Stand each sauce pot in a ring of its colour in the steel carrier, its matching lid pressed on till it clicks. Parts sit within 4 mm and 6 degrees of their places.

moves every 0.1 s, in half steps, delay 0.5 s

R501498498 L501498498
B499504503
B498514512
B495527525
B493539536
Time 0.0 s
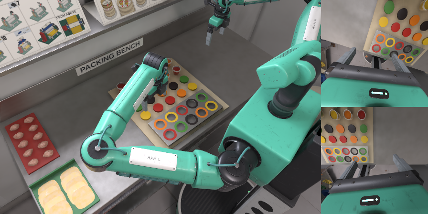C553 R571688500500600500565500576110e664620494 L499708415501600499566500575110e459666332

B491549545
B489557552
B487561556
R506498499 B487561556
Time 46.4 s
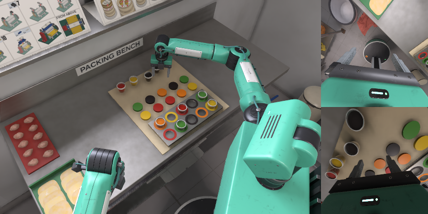C553 R506749498500600499600500490070e595695472 L466708319501600499535501594110e457666228

R503510499
hold
hold
hold
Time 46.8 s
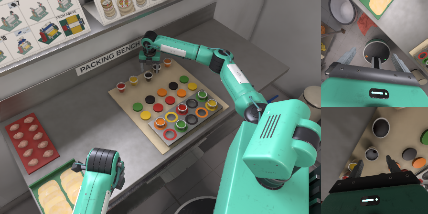C553 R492751506500600499600500490070e577698470 L466708319501600499535501594110e457666228

R501518498
R501540498
R502540497
R502526497
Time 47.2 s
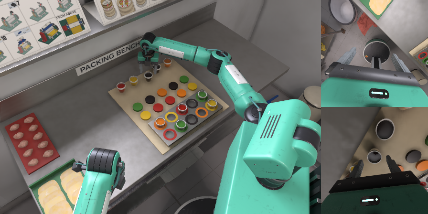C553 R491754507500600500600500490070e576699470 L466708319501600499535501594110e457666228

R501512498
hold
hold
R502496497500500500471
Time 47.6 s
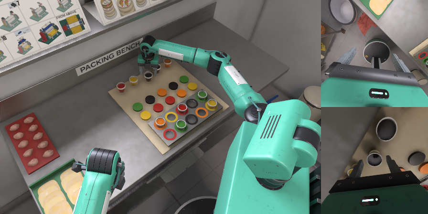C553 R491759507500600500600500490070e576701469 L466708319501600499535500594110e457666228

hold
hold
hold
R502494497
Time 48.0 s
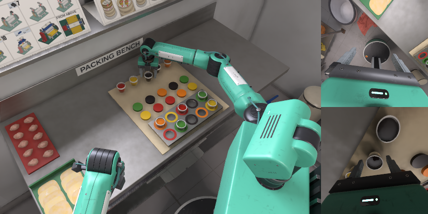C553 R491762507500600500600500490070e576702469 L466708319501600499535500594110e457666228

R508478491
R515460481
R530450460
R548454438
R562464424
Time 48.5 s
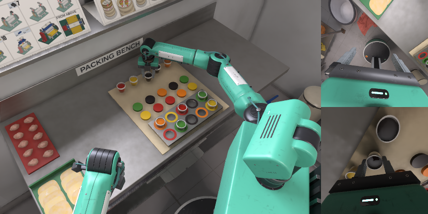C553 R491762507500600500600500490047e576702469 L466708319501600499535501594110e457666228

R567476417
R566484414
R566486414
R567488412
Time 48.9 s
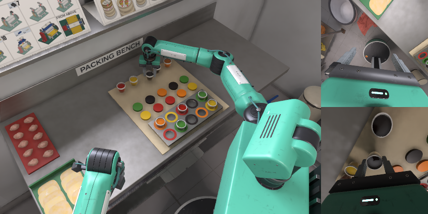C553 R494756503500600500600500490047e582700471 L466708319501600499535501594110e457666228

R567488412
R567488412
R567488412
R567488412
